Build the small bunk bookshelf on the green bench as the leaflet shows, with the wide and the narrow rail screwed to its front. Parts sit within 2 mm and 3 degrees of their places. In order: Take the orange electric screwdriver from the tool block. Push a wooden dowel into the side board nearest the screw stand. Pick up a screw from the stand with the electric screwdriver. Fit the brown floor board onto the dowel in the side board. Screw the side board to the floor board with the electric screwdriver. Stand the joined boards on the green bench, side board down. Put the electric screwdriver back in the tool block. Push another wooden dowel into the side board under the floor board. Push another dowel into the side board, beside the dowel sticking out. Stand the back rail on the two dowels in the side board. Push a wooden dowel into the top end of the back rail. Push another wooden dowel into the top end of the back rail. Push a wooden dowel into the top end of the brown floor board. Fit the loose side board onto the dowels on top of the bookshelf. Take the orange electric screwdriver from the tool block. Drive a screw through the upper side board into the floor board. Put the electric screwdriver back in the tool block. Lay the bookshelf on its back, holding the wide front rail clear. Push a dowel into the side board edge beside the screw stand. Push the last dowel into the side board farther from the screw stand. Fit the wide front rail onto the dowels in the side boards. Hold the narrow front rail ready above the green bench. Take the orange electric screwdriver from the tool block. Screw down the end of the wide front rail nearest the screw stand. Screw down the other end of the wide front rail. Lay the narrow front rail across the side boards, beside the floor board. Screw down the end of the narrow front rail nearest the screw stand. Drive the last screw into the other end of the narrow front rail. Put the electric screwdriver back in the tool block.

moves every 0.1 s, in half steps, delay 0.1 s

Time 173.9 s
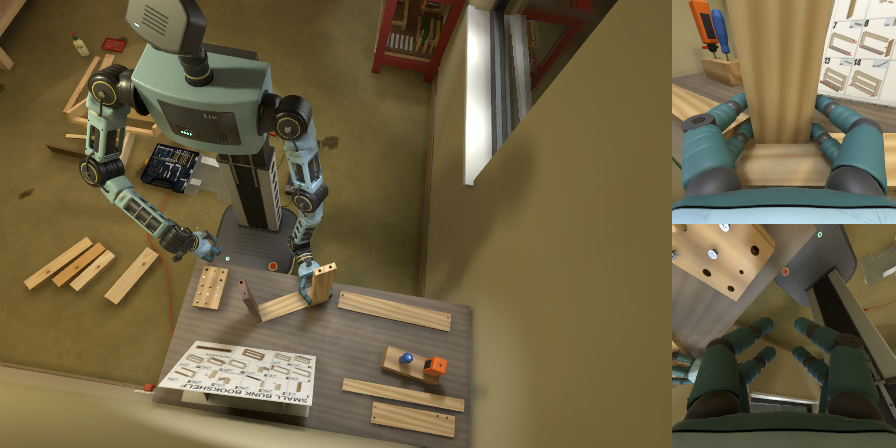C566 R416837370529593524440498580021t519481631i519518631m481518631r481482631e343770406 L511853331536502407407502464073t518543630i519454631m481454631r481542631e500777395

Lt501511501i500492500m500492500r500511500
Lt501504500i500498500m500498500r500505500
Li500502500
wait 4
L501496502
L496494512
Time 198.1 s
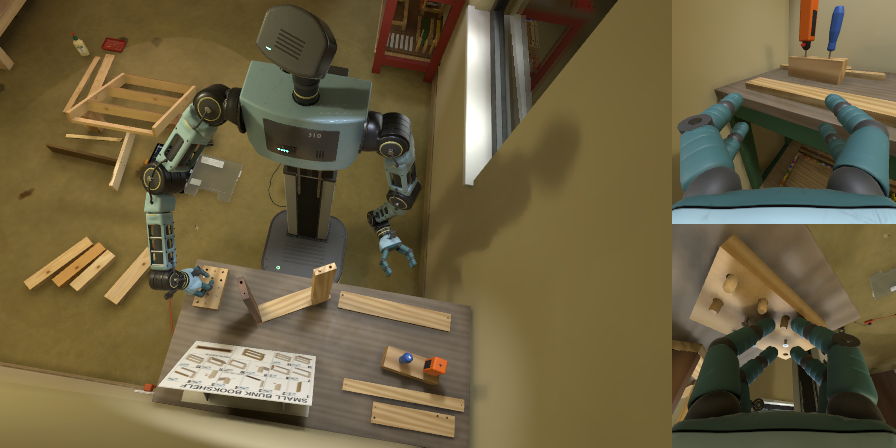C566 R409852342530593522440500580017t518483631i519516631m481516631r481484631e394758393 L588854360536502407407502464084t519550631i519449631m481450631r481550631e576778400

Rm500501500r500499500
Rt500505500i500496500m500495500r500506500
Rr500506500
Rt500505500i500495500m500494500
Rt500505500i500495500m500494500r500506500
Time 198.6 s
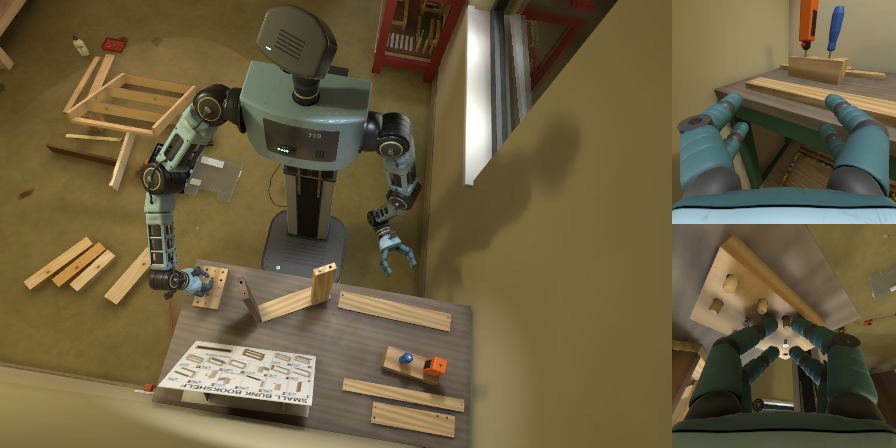C566 R409852342530593522440500580010t518487631i519514631m481512631r481488631e394758393 L588854360536502407407502464084t519550631i519449631m481450631r481550631e576778400

Rt500505500i500495500m500494500r500506500
Rt500505500i500495500m500494500r500506500
Rt500502499i500497499m500498499r500502499
Rt500504497i500492496m500494496r500506496
Rt500505497i500491496m500493496r500507496
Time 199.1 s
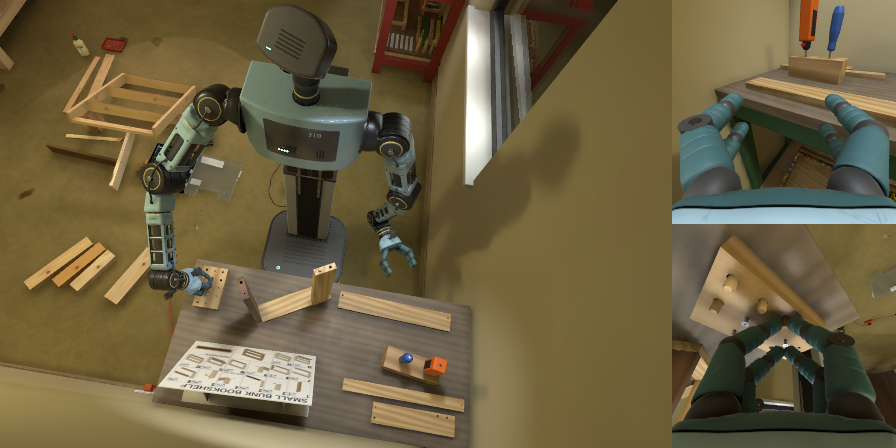C566 R409852342530593522440500580004t518491631i519511631m481507631r481493631e394758393 L588854360536502407407502464084t519550631i519449631m481450631r481550631e576778400

Rt500504499i500493498m500495498r500505498
Ri500495499m500496499r500504499
Ri500495498
hold
hold
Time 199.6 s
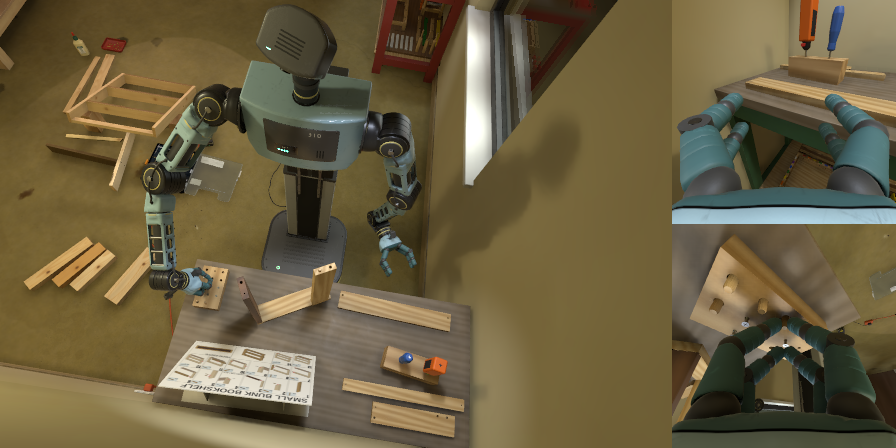C566 R409852342530593522440500580004t518491631i519511631m481506631r481494631e394758393 L588854360536502407407502464084t519550631i519449631m481450631r481550631e576778400

hold
R502470504
R503438503
R515406505
R529388508499502498500
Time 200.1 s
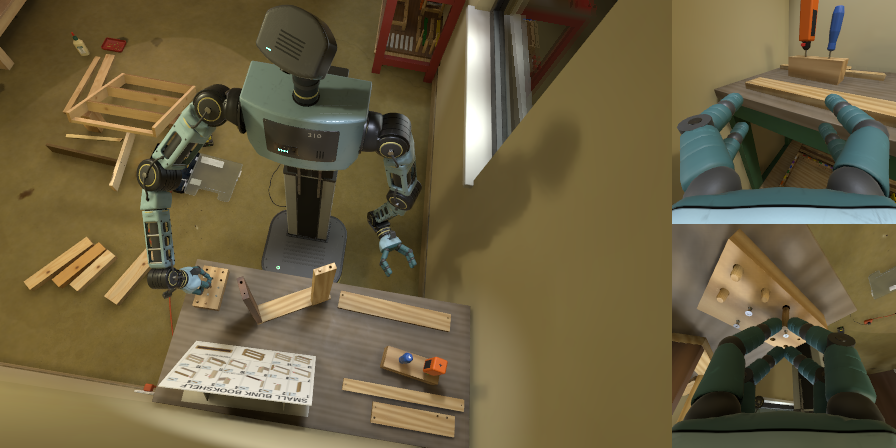C566 R410841342530593522440500580004t518491631i519511631m481506631r481494631e389755397 L588854360536501407407502464084t519550631i519449631m481450631r481550631e576778400

R548382511501504497500
R564382513t500504498i500493497m500495497r500505497
R575386515503506497500t500505498i500492497m500494497r500506497
R580390515502506495500i500491497m500493497r500507497
R582392516502506495500
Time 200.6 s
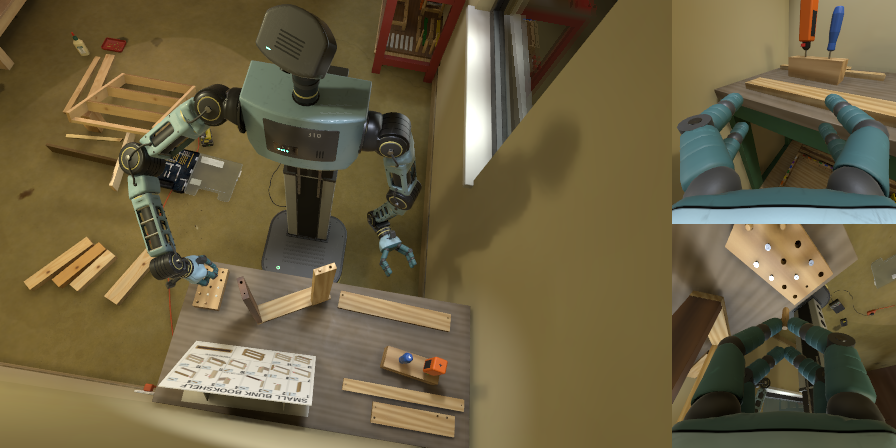C566 R423819344532593521443501582004t518491631i519511631m481506630r481494630e380747402 L588854360536501407407502464084t519550631i519449631m481450631r481550631e576778400

R585392517502506495500t500505498
R587394517503506497500
R590396513501508497500i500491496
R591398513501508497500
R593400512501508497500
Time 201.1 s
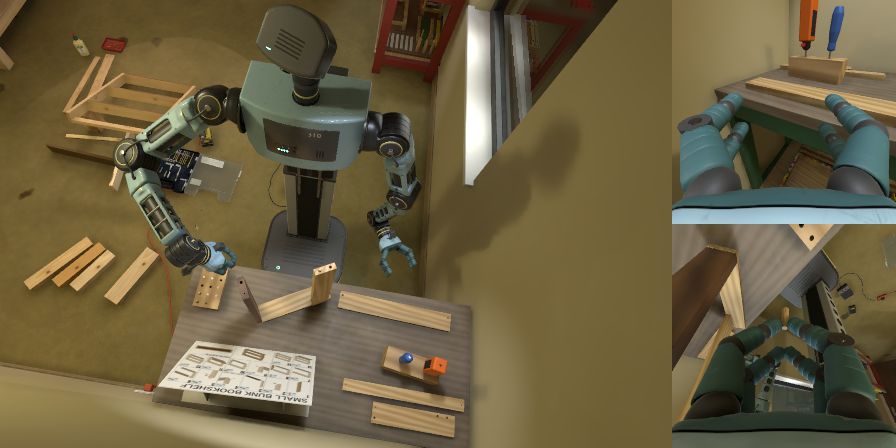C566 R441797347534592519447502585003t518491631i519511631m481506631r481494631e380744400 L588854360536502407407502464084t519550631i519449631m481450631r481550631e576778400

R596402508501508497500
R600406507501508497500
R603410504501508497500
R604414501502508499500
R606418496502508499500
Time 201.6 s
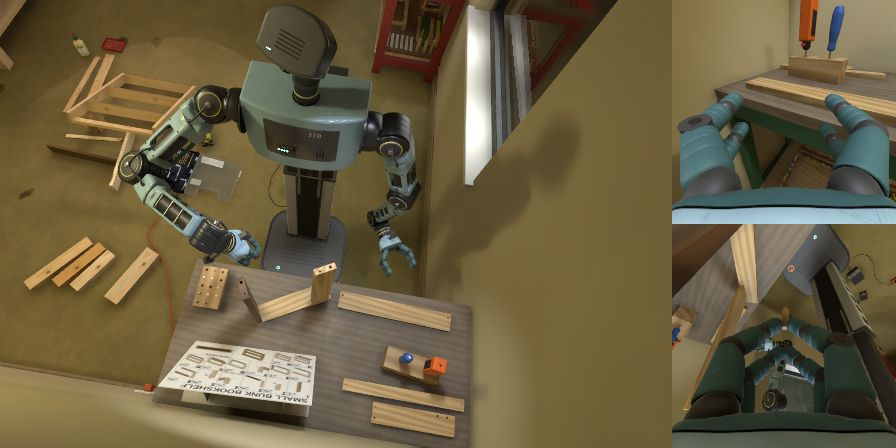C566 R462777347536592518452502588003t518491631i519511631m481506631r481494631e387744387 L588854360536502407407502464084t519550631i519449631m481450631r481550631e576778400

R609422492502508499500
R611426487500508500500i500492497
R614430484500508500500
R615434479500508500500i500493497m500494497r500506497e602476426
R617436474500508500500i500492497m500493497r500507497
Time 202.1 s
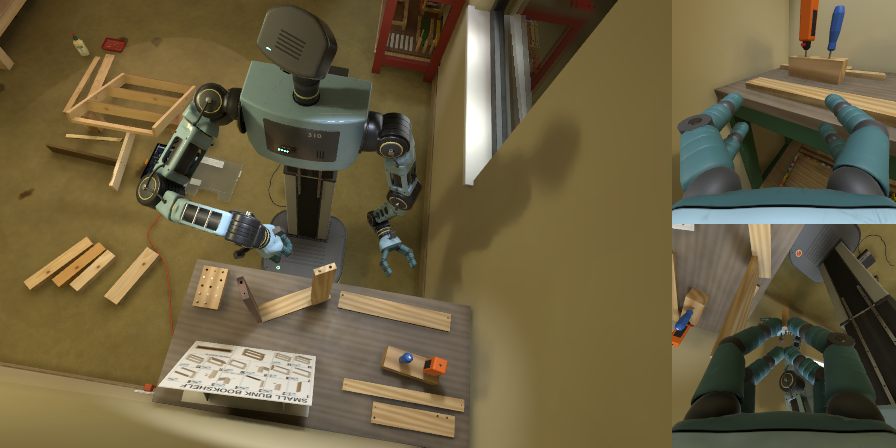C566 R487761344536592517457500590003t518491631i519511631m481506631r481494631e405740370 L588854360536502407407502464084t519550631i519449631m481450631r481550631e576778400

R617440470498508501500i500491496
R618444465499510503500
R616450462499510503500
R612460461498508501500
R587490469498506501500
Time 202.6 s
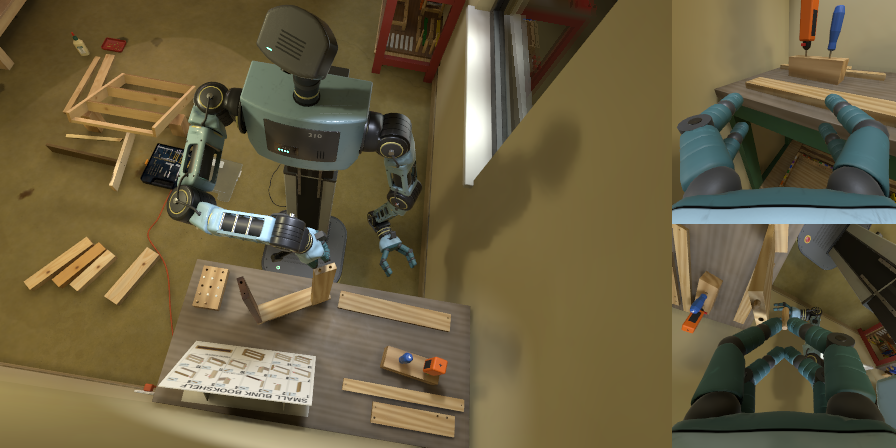C566 R512749336535593515463499593003t518491631i519511631m481506630r481494631e430730358 L588854360536502407407502464084t519550631i519449631m481450631r481550631e576778400

R556518479
R524524490
R505516496497502497500
Ri500493497m500494497r500506497
Rt500503499i500495498m500496499r500504499
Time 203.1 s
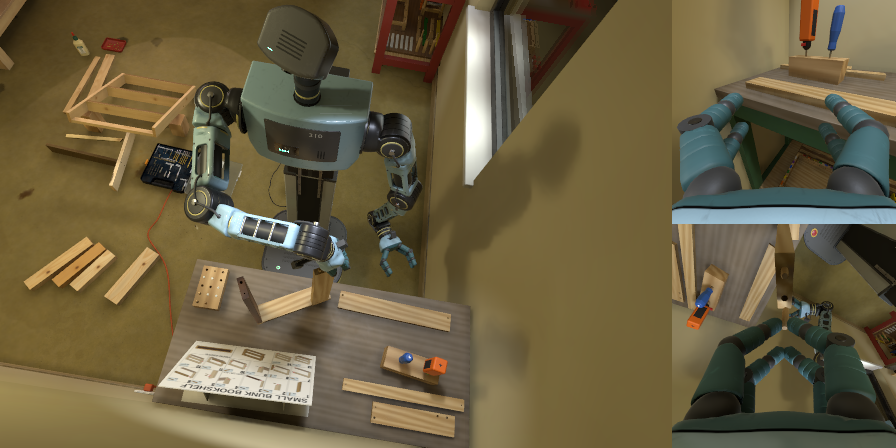C566 R519752333535593514464500593003t518491631i519511631m481506630r481494631e436728358 L588854360536502407407502464084t519550631i519449631m481450631r481550631e576778400

hold
Ri500494498
Rm500496498r500504498
hold
R495500504
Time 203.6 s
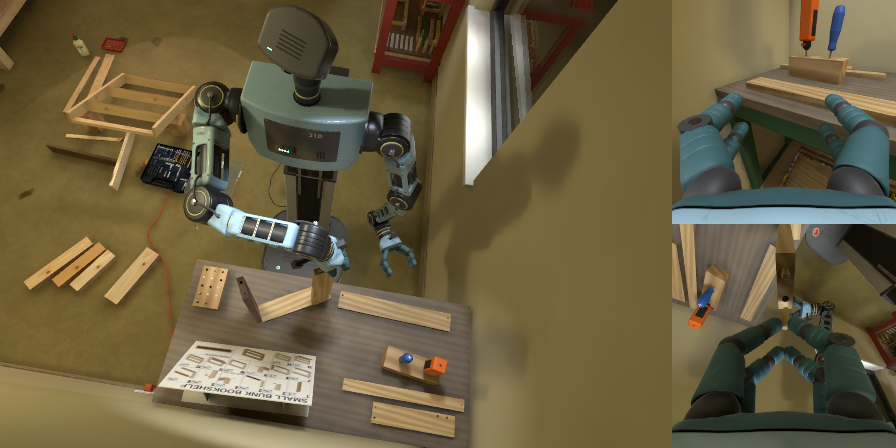C566 R520752333535593513465500594004t518491631i519511631m481506631r481494631e436729358 L588854360536502407407502464084t519550631i519449631m481450631r481550631e576778400

hold
R495500504
hold
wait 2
R496508502496500500500
R496518502491500499500
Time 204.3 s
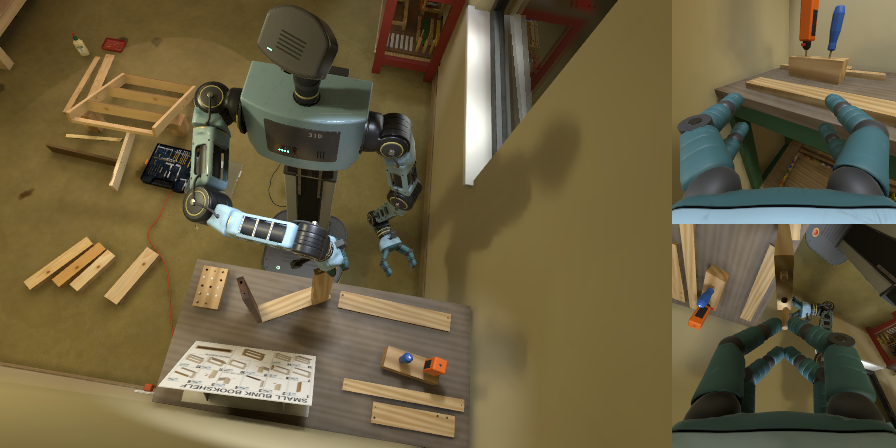C566 R519753333535593513465501594004t518491631i519511631m481506631r481494631e435729358 L588854360536502407407502464084t519550631i519449631m481450631r481550631e576778400

R497518503491500499500
hold
R497502503
hold
hold
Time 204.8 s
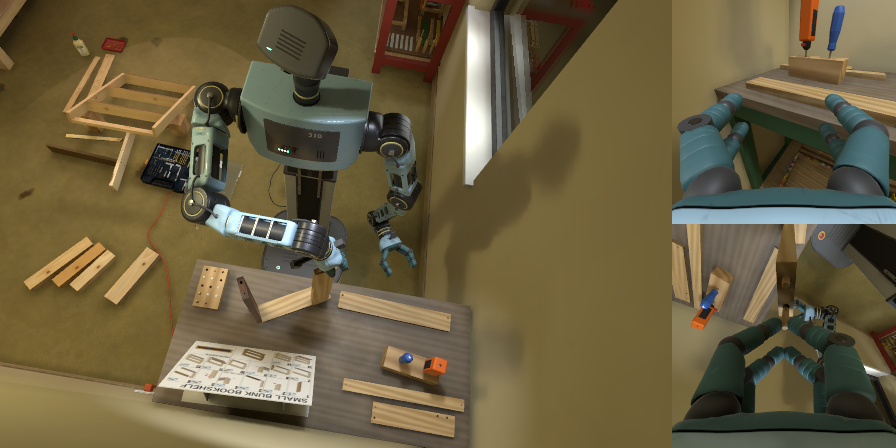C566 R519755333536593509465504593004t518491631i519511631m481506631r481494631e434730358 L588854360536502407407502464084t519550631i519449631m481450631r481550631e576778400

R499500503
R499504503
R499508503
R497510503
hold
hold
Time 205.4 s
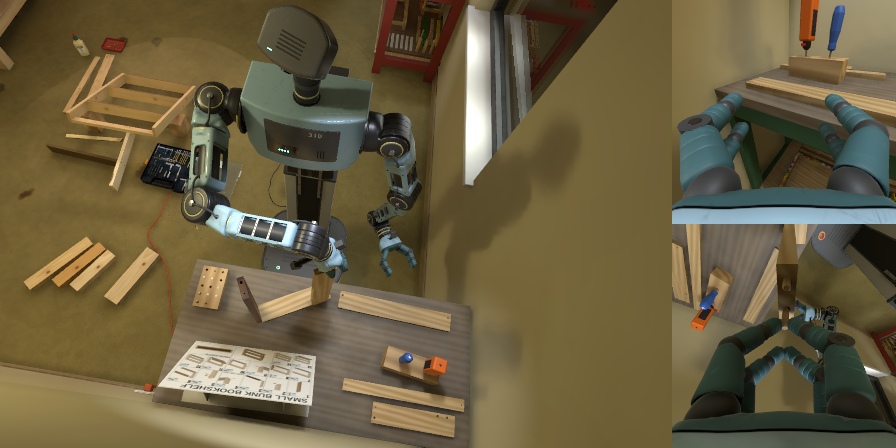C566 R519757333536593509465504593004t518491631i519511631m481506631r481494631e434731359 L588854360536502407407502464084t519550631i519449631m481450631r481550631e576778400

hold
R499500503
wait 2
Rt500502499i500497499m500498499r500502499
Rt500499500i500499500m500499500r500499500
R499502503t500498500i500502500m500502500r500498500
Rt500496500i500504500m500504500r500496500
Rt500490500i500511500m500512500r500489500
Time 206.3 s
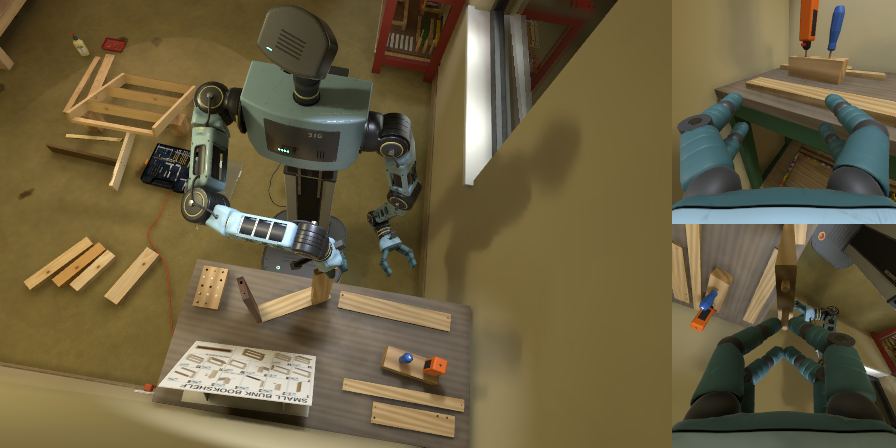C566 R519757333536593509465504593007t518489631i519513631m481508631r481492631e434731359 L588854360536502407407502464084t519550631i519449631m481450631r481550631e576778400

Rt500488500i500514500m500515500r500486500
R497498503i500508500
Ri500502500
hold
hold
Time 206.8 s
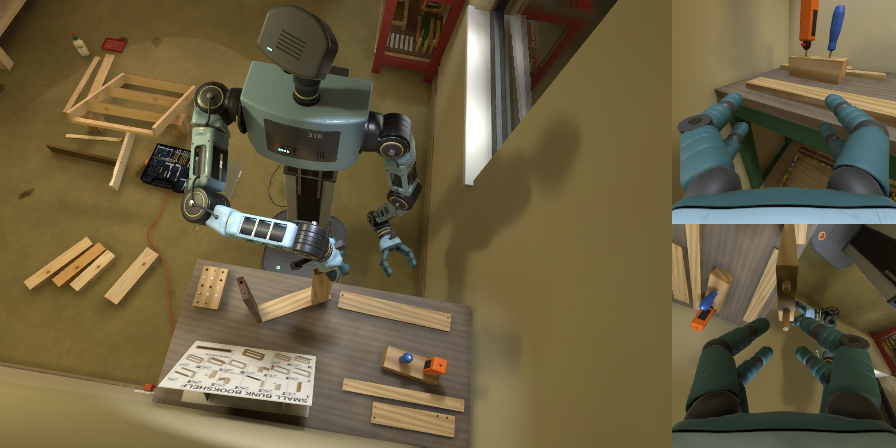C566 R519757333536593509465504593030t518477631i519523632m481523631r481478631e434731359 L588854360536502407407502464084t519550631i519449631m481450631r481550631e576778400

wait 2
R499498503502500499500
R499498503506500500500
R496512502506500509500
R494536500497500520500
R489560500489500532500
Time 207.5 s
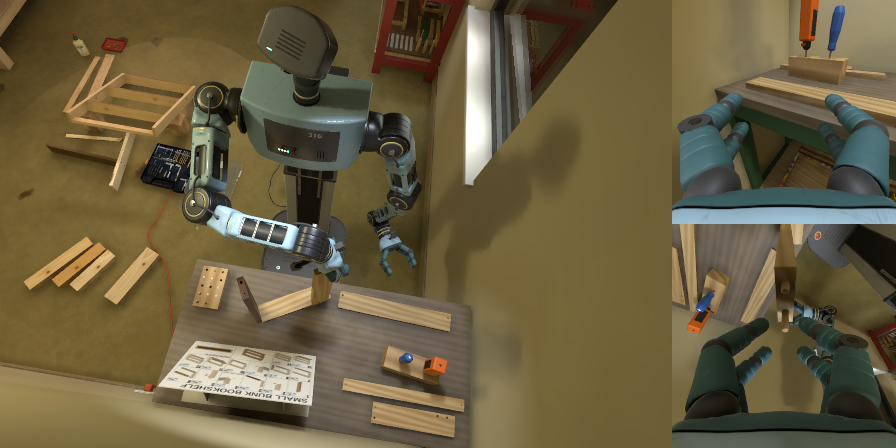C566 R519759332532594511465501594030t518477631i519523632m481523631r481477631e436731358 L588854360536502407407502464084t519550631i519449631m481450631r481550631e576778400

R487572499486500540500
R487576499484502541500
R487574499485500538500e540504503
R489568500487500531500
R492556501
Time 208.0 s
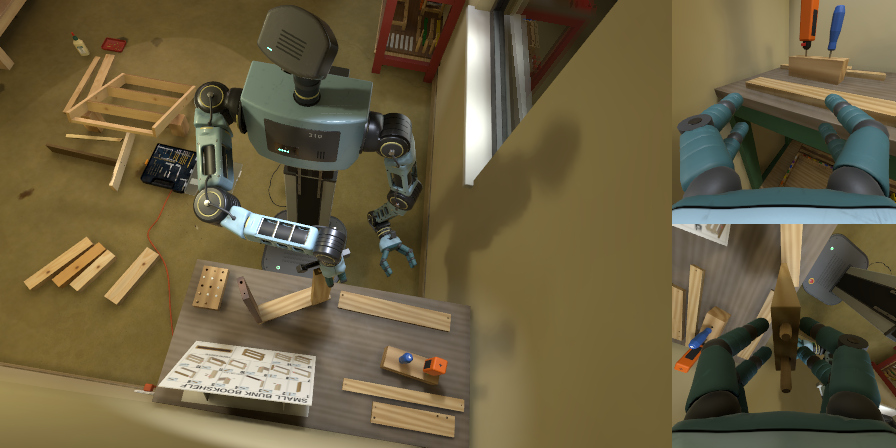C566 R516775332504600502465500594030t518477631i519523632m481523631r481477631e443730359 L588854360536502407407502464084t519550631i519449631m481450631r481550631e576778400

R494546502
R497540503
R497538503
R497542503
R499538503
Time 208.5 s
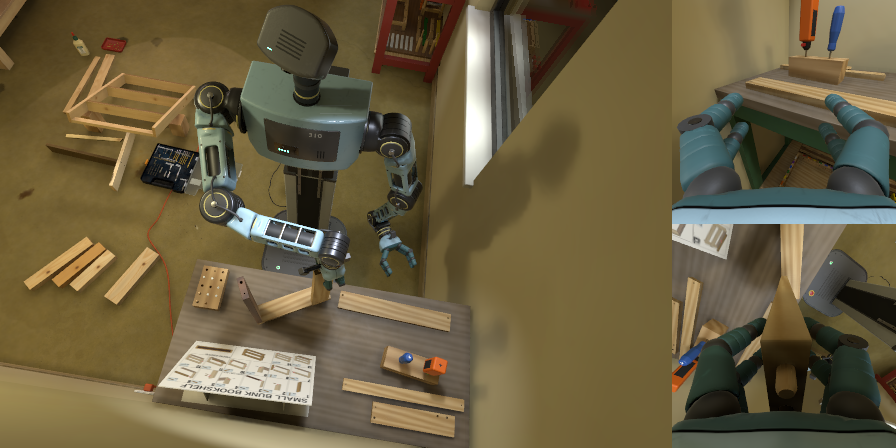C566 R515784332501600500465500594030t518477631i519523632m481523631r481477631e444733360 L588854360536502407407502464084t519550631i519449631m481450631r481550631e576778400

R498530501
hold
hold
hold
R496498502
R496464502
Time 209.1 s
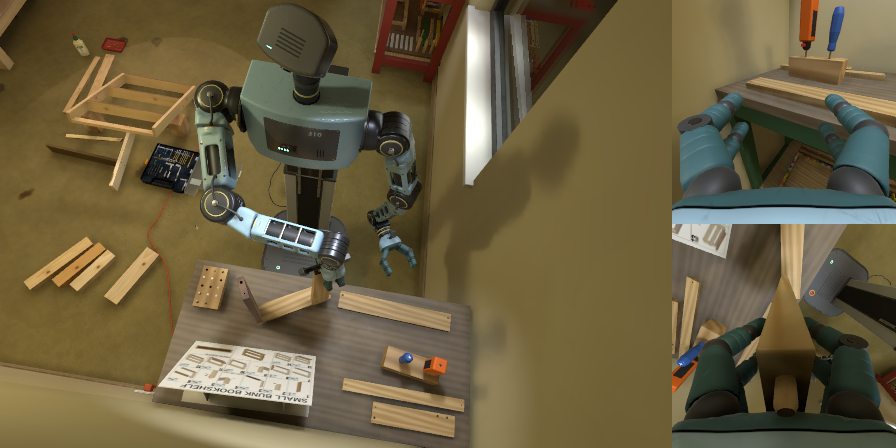C566 R515784332501600500465500594030t518477631i519523632m481523631r481477631e444733360 L588854360536501407407502464084t519550631i519449631m481450631r481550631e576778400

R501426502501500493500
R503390503506500483500
R506378509510500472500
R505380511513500462500
R497388514517498456500
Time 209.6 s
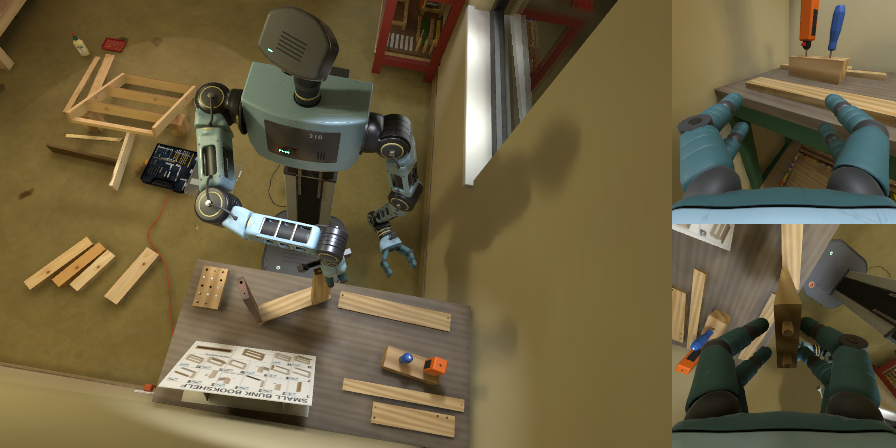C566 R517766332511599504465500594030t518477631i519523632m481523631r481477631e440727358 L588854360536502407407502464084t519550631i519449631m481450631r481550631e576778400

R484402519517498456500e451514502
R451448533515496468500
R417498546510494481500
R394538554506492493500
R385556553504490498500
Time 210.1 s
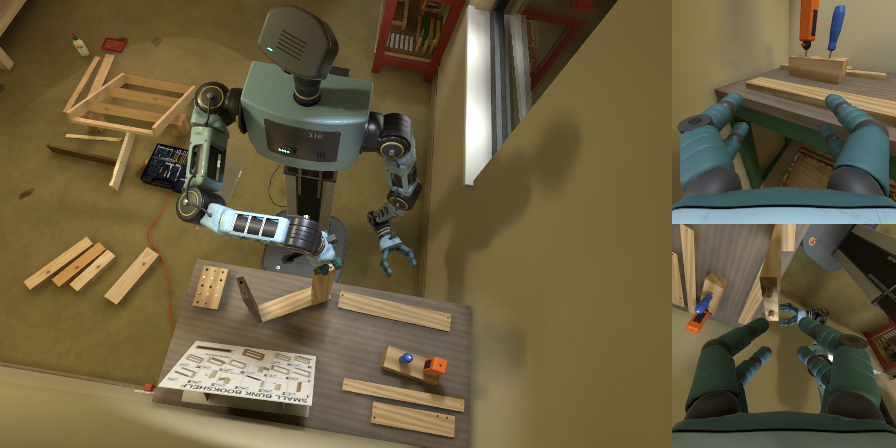C566 R509754338534593513463500593030t518477631i519523632m481523631r481477631e424734361 L588854360536502407407502464084t519550631i519449631m481450631r481550631e576778400

R384566549503490501500
R386570544501488502500
R386574538501490502500
R386576533501490502500
R386580529503490501500
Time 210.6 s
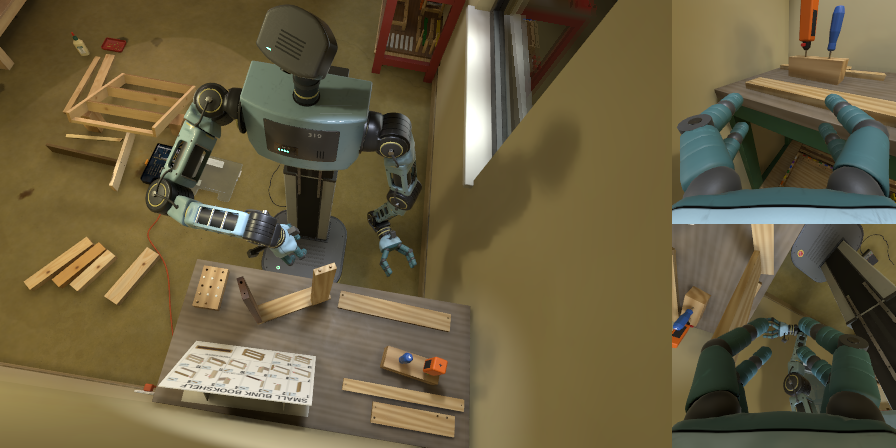C566 R485768347533593516457501590030t518477631i519523632m481523631r481477631e401743374 L588854360536502407407502464084t519550631i519449631m481450631r481550631e576778400

R389582524503490501500
R390582516501490502500
R392584511501490502500
R393586507501492502500
R394588500501492502500
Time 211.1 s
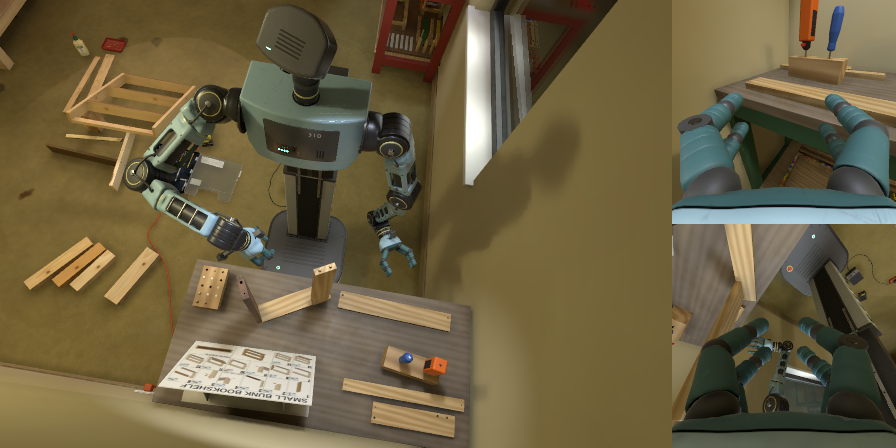C566 R459788351532593519450500586030t518477631i519523632m481523631r481477631e385745391 L588854360536502407407502464084t519550631i519449631m481450631r481550631e576778400

R396588495501492502500
R399590489499492503500
R401590484498494501500
R403592479498494501500
R403592473498494501500
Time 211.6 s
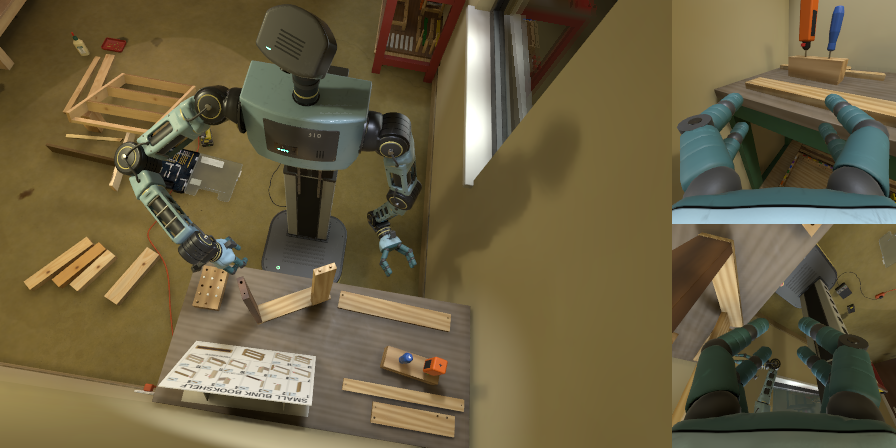C566 R437808348531593521445499584030t518477631i519523632m481523631r481477631e380745400 L588854360536502407407502464084t519550631i519449631m481450631r481550631e576778400

R406592469498494501500
R408592466498494501500
R411592461498494501500
R414594457498494501500
R420594457
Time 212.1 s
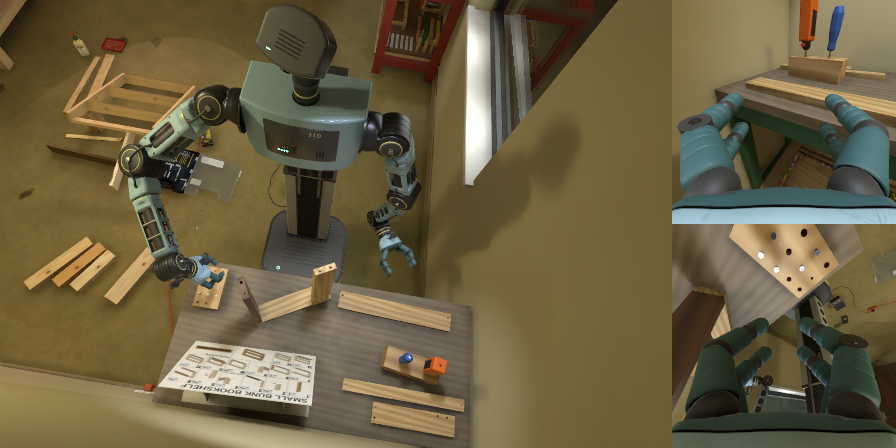C566 R418826341531592523442500581030t518477631i519523632m481523631r481477631e384749397 L588854360536502407407502464084t519550631i519449631m481450631r481550631e576778400

R438590465498496501500
R460580475
R480552487
R493524494
R499506498497500503500
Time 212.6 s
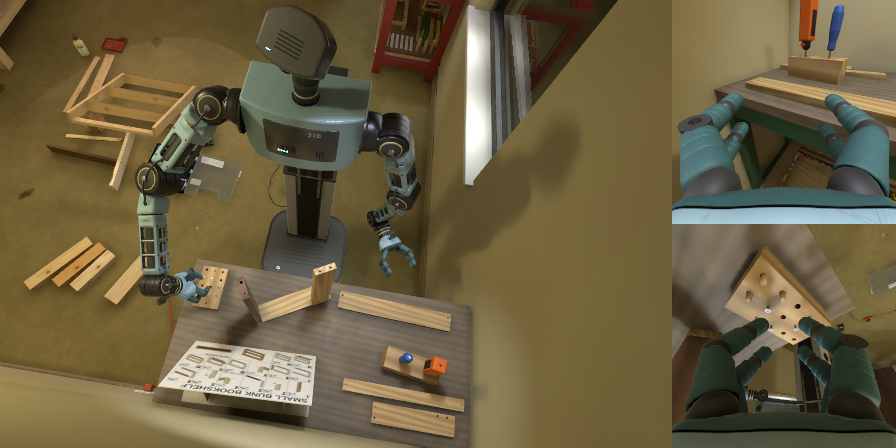C566 R407843335531592523440500580030t518477631i519523632m481523631r481477631e394754389 L588854360536502407407502464084t519550631i519449631m481450631r481550631e576778400

hold
hold
hold
R503498501
R503500501t500505500i500494500m500495500r500505500
R503514501
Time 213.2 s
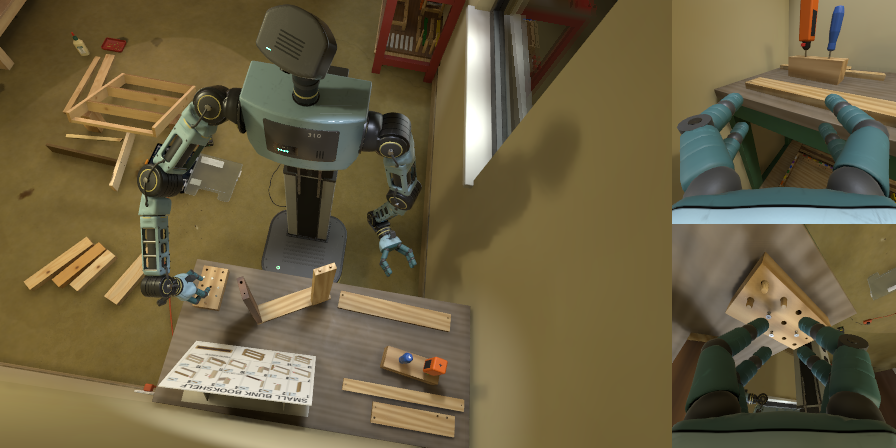C566 R407843335530593523440500580028t518478631i519522632m481522631r481478631e394754389 L588854360536502407407502464084t519550631i519449631m481450631r481550631e576778400

R503532501t500505500r500505500
R503544501t500505498i500492497m500494498r500507498
R504544500t500514495i500479491m500480492r500520492
R503530501t500500501i500501500m500499500r500500501
Rt500496502r500494502
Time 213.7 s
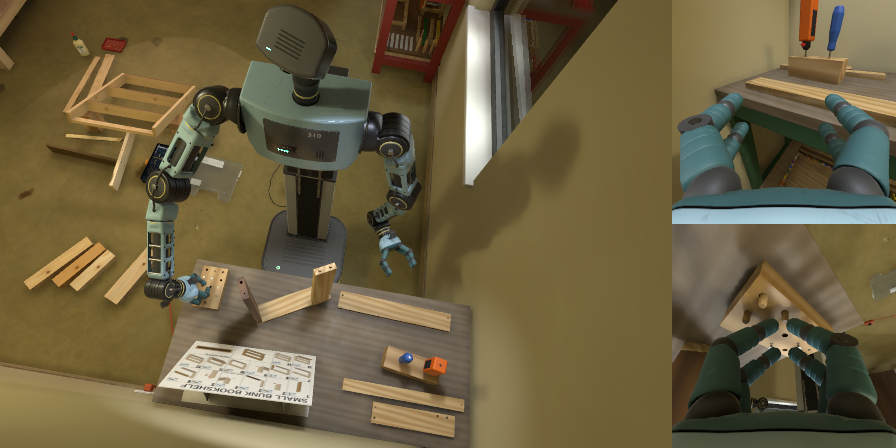C566 R408851335530593523440500580001t518489629i519507627m481508627r481492628e400757385 L588854360536502407407502464084t519550631i519449631m481450631r481550631e576778400

R502504504t500493503i500512504m500509504
Rt500497500i500506502
Ri500502501
hold
hold
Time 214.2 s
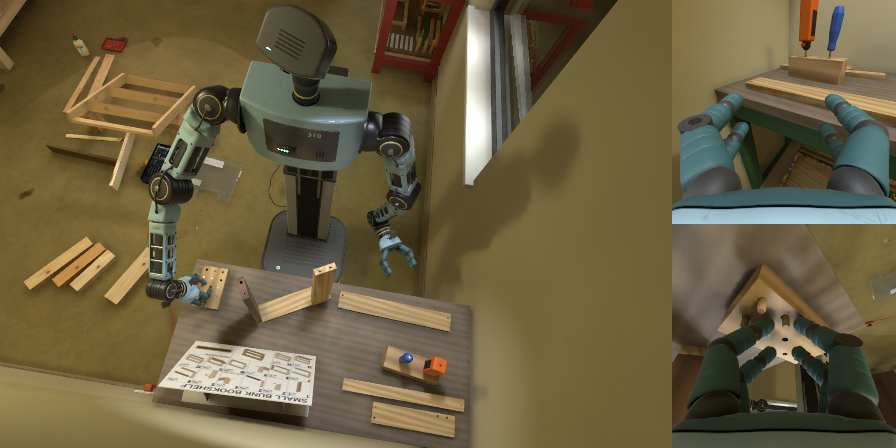C566 R408852335530593523440500580019t518483631i519518631m481517631r481483631e401757385 L588854360536502407407502464084t519550631i519449631m481450631r481550631e576778400

hold
R503498501
hold
R503498501
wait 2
Rt500504501i500494500m500495500r500504501
hold
Rt500505500i500494500m500494500r500505500
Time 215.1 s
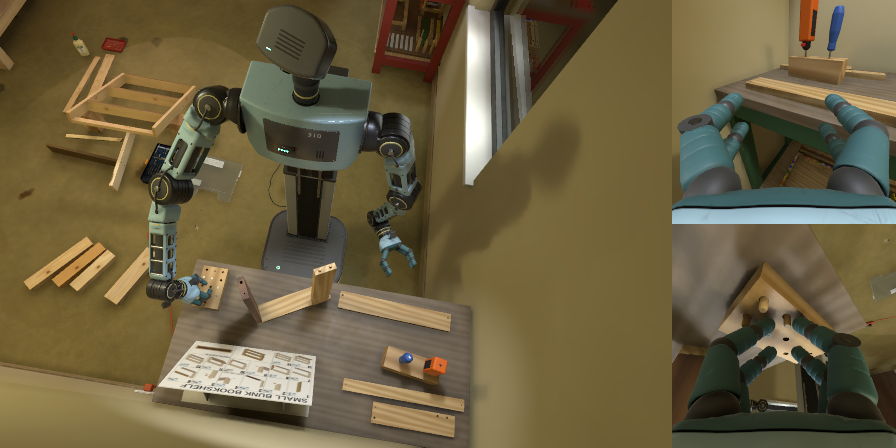C566 R408852335530593523440500580011t518486632i519513632m481513631r481486632e401757385 L588854360536502407407502464084t519550631i519449631m481450631r481550631e576778400

Rt500506500i500494500m500494500r500506500
Rt500506500i500494500m500494500r500506500
Rt500506500i500499500m500494500r500506500
Rt500500499i500499499m500495500r500506500
Rt500504498i500492497m500496498r500504498
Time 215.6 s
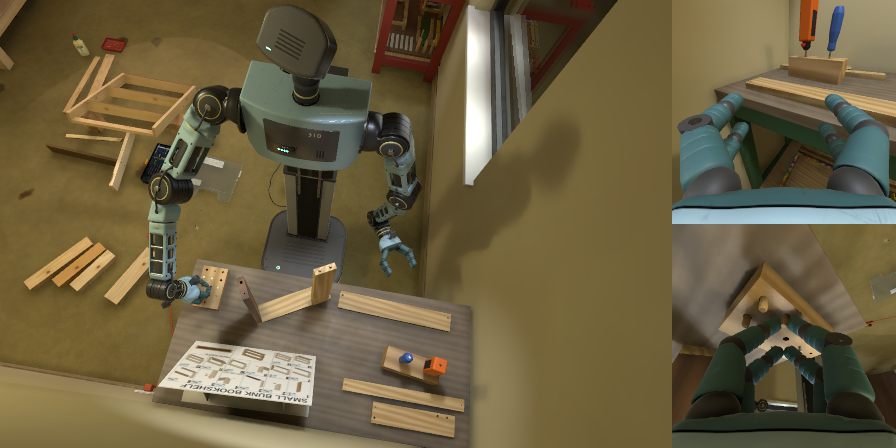C566 R408851335530593522440500580005t518491632i519512632m481507632r481493632e401757385 L588854360536502407407502464084t519550631i519449631m481450631r481550631e576778400

Rt500507497i500487495m500493496r500507496
hold
Rm500493496r500507496
hold
hold
R501470502499500498500
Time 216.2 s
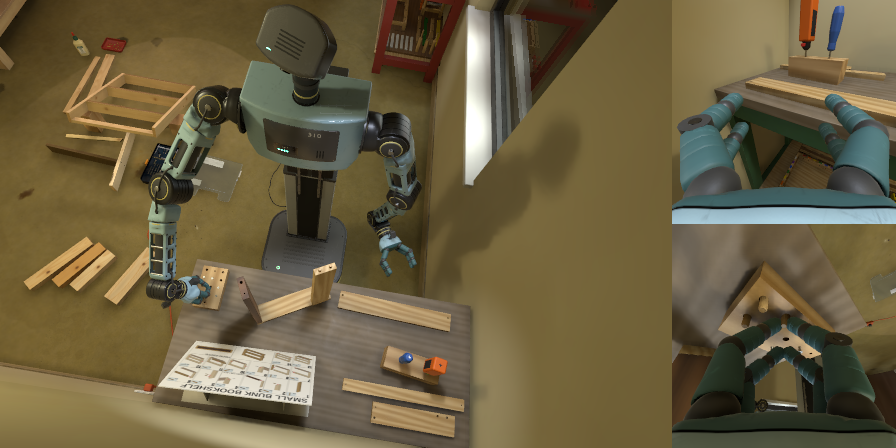C566 R408852335530593523440500580003t518491631i519510632m481506630r481493630e401757385 L588854360536502407407502464084t519550631i519449631m481450631r481550631e576778400

R503440501
R505406496499504498500
R507386491501506497500
R514376481503514497500
R520372475503522497500
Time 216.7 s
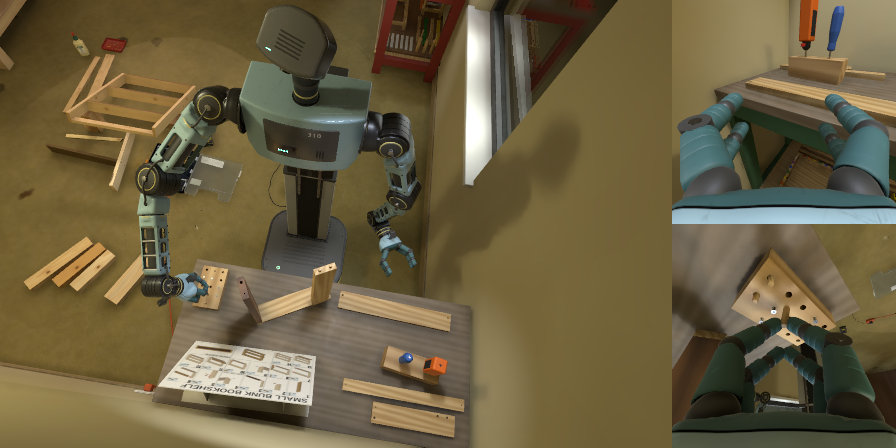C566 R409836333531593521442501581003t518491631i519510632m481506630r481493630e389751391 L588854360536501407407502464084t519550631i519449631m481450631r481550631e576778400

R526374468503530497500
R530374466503536497500
R533374465503538497500
R537376468503540497500
R541376468502540499500
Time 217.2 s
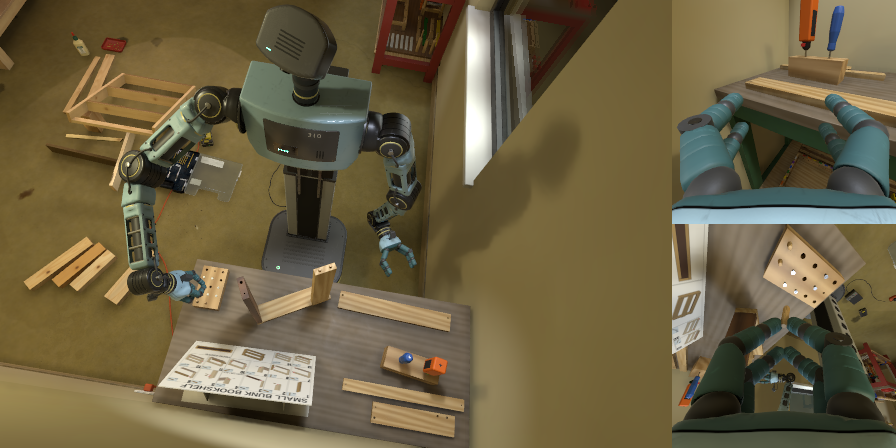C566 R415806325537592513465500594003t518491631i519510632m481506630r481493630e383743392 L588854360536501407407502464084t519550631i519449631m481450631r481550631e576778400

R546378469502540499500
R549380472502540499500
R554382474502540499500
R561384480502540499500
R567388484502540499500
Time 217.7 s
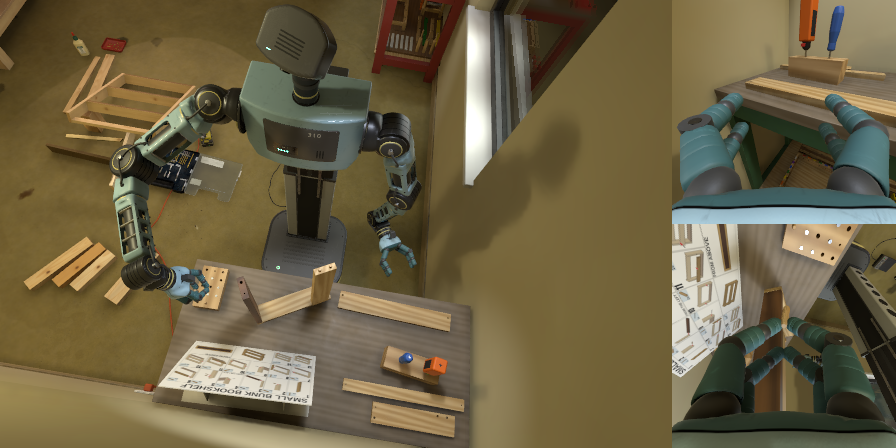C566 R425783319539592504491499600003t518491631i519510632m481506630r481493630e382737390 L588854360536502407407502464084t519550631i519449631m481450631r481550631e576778400

R573392488502540499500
R579396492503540501500
R587400495501540502500
R591404502500540500500
R598410508498538501500e535484453
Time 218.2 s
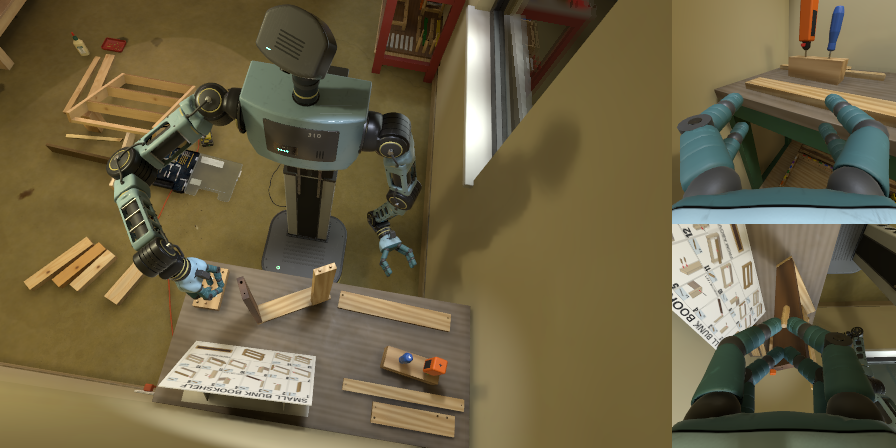C566 R441761316538592493521499598003t518491631i519510632m481506630r481493630e385732383 L588854360536502407407502464084t519550631i519449631m481450631r481550631e576778400

R598424512498536501500
R578462512498526501500
R553500509500516500500
R526518507
hold
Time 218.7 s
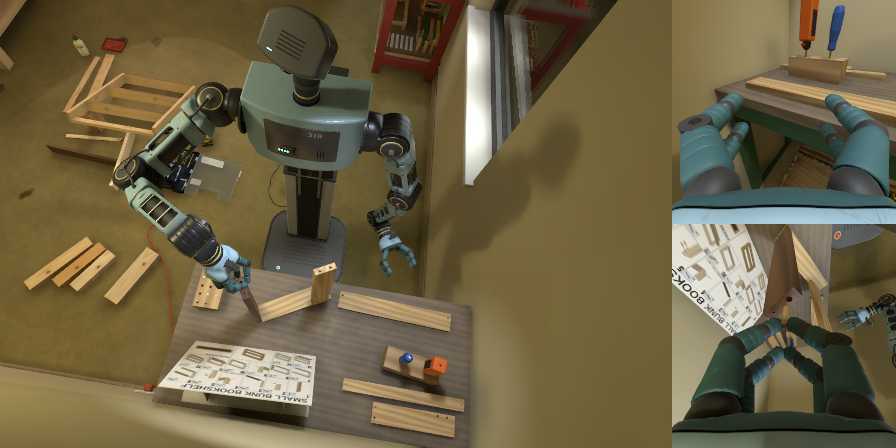C566 R458751317534593485541500591003t518491631i519510632m481506630r481493630e391731376 L588854360536502407407502464084t519550631i519449631m481450631r481550631e576778400

hold
hold
hold
hold
R502510504491500506500
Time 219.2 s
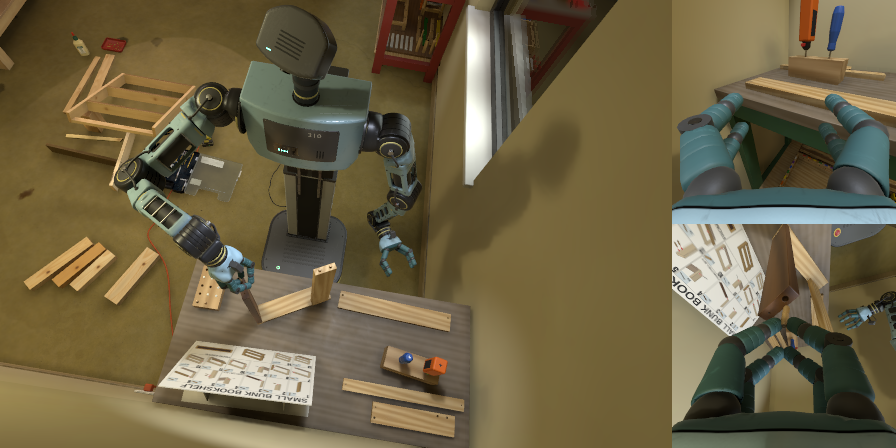C566 R459752317535593485541500591003t518491631i519510632m481506630r481493630e391731376 L588854360536502407407502464084t519550631i519449631m481450631r481550631e576778400

R502520506485500510500
R501518508
hold
R500502504
hold
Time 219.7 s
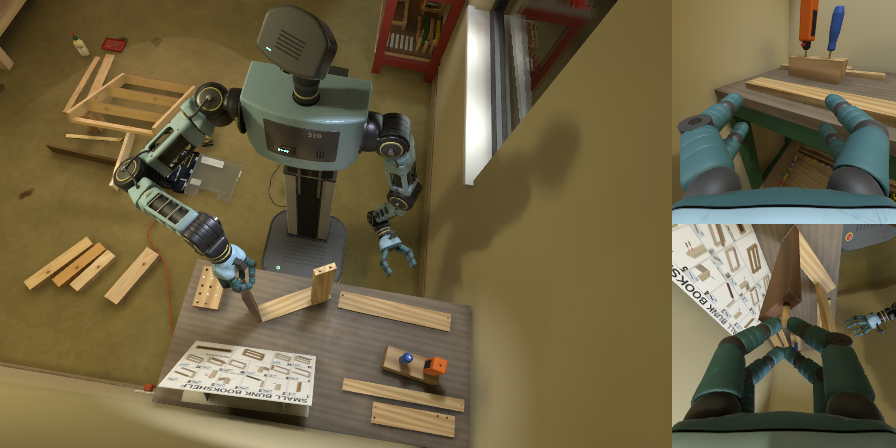C566 R459755318530593479541508591003t518491631i519510632m481506630r481493630e390732377 L588854360536502407407502464084t519550631i519449631m481450631r481550631e576778400

hold
hold
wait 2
R497500503498500501500
hold
hold
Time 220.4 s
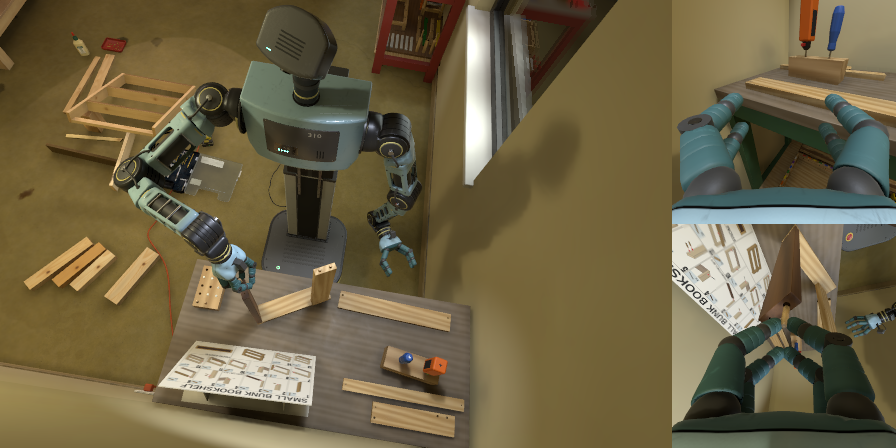C566 R459755318530593478541508591003t518491631i519510632m481506630r481493630e390732378 L588854360536502407407502464084t519550631i519449631m481450631r481550631e576778400

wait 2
R502500504
R503502503
R502506504
R501510502
hold
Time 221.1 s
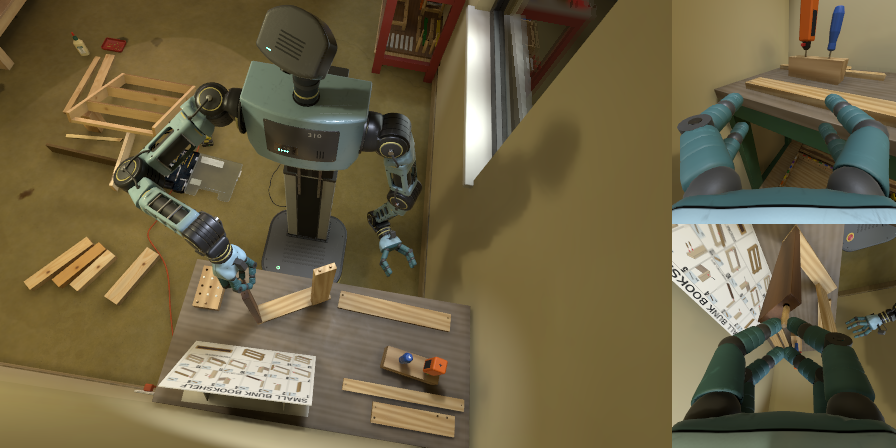C566 R459756318530593478541508591003t518491631i519510632m481506630r481493630e390733378 L588854360536502407407502464084t519550631i519449631m481450631r481550631e576778400

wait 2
Rt500505498i500491497m500495498r500505498
R501502502t500502499i500497499m500498499r500502499
Rt500499500i500501500m500501500r500499500
Rt500497500i500503500m500503500r500497500
Rt500495500i500505500m500505500r500495500
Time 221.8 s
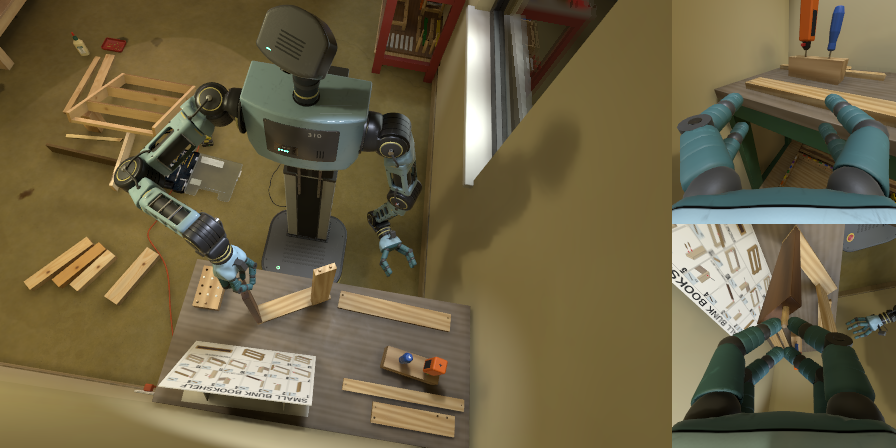C566 R459757318530593478541508591006t518490632i519512632m481507631r481492631e390733378 L588854360536502407407502464084t519550631i519449631m481450631r481550631e576778400

Rt500486499i500514498m500515500r500486500
Rt500488500i500511499
Rt500493500i500507499
Ri500502500m500505500r500495500
hold
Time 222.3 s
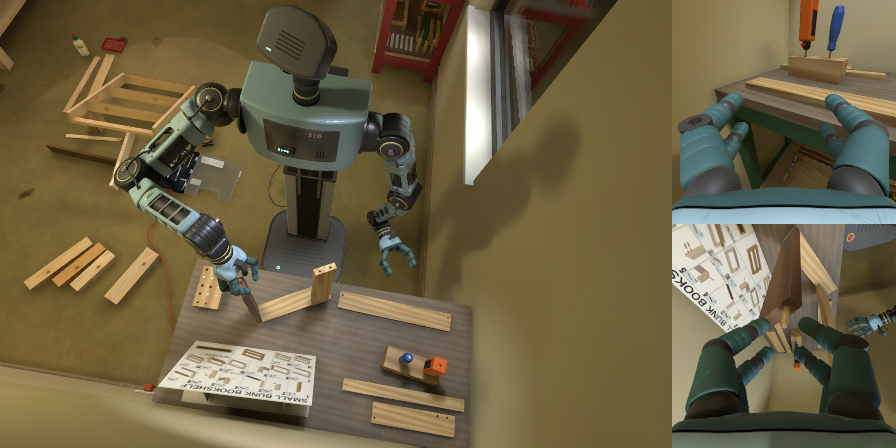C566 R459757318530593478541508591030t518477631i519523631m481521631r481479631e390733378 L588854360536502407407502464084t519550631i519449631m481450631r481550631e576778400

hold
R499498503
R499498503500502500500
R499498503501514497500
R496498502501528497500
R496498500503538497500
R496498500503542497500
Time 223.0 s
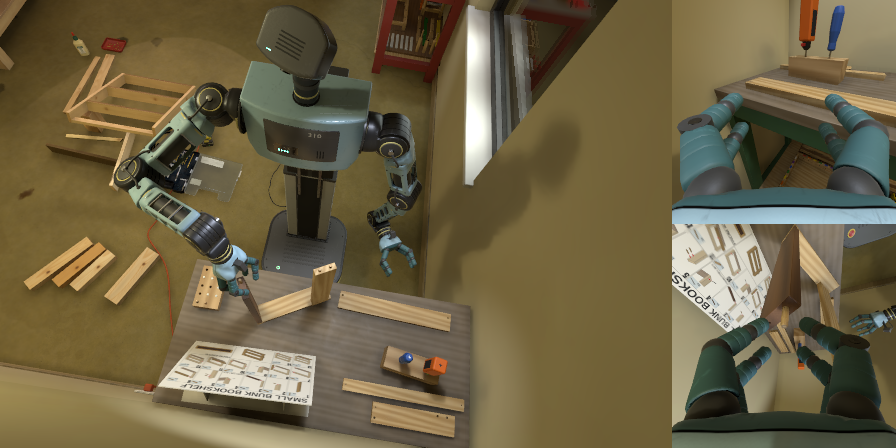C566 R458757317528593475553507585031t518477631i519524631m481523631r481477631e389733378 L588854360536502407407502464084t519550631i519449631m481450631r481550631e576778400

R496500500503544497500
R496500500503544497500
R496500500502544495500
R496500500502542495500
R496500500503542497500
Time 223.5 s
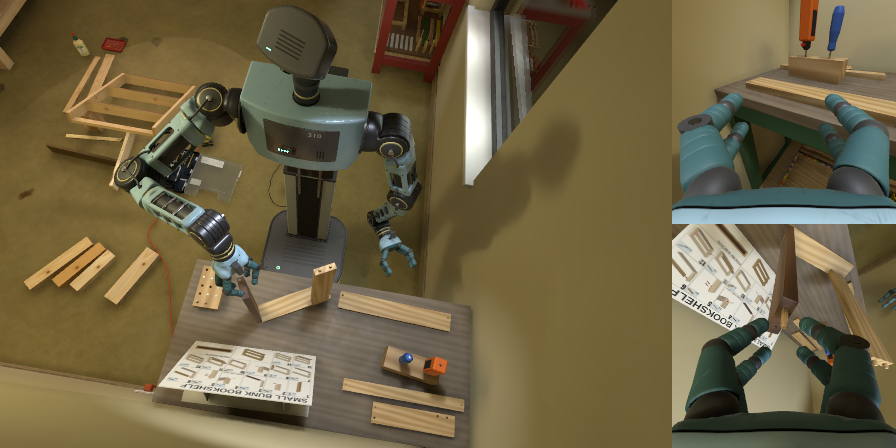C566 R457757317523593470575503566031t518477631i519524631m481523631r481477631e389734378 L588854360536502407407502464084t519550631i519449631m481450631r481550631e576778400

R497500499503542497500
R497498499503542497500
R496502500504540498500
R495524504514528503500
R495548509526516511500
